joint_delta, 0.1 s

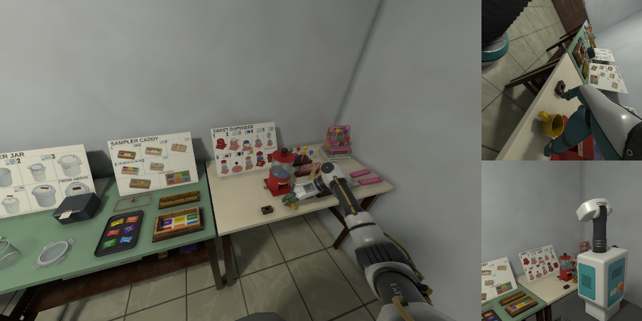R joints 27 43 75 79 -88 -103, 509 -427 74, 40 0 -91, 2 100 1, 96, tips 15 -12 123, 24 101 126, 6 106 125, -10 40 66, -22 39 59. Torso joints 364. Base. Camera 90 -30 681, 78 -22 -59, -27 -96 0

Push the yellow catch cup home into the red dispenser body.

R478505537484531592484t500516502i500493500m500489500r500500500l500500500 B500500500
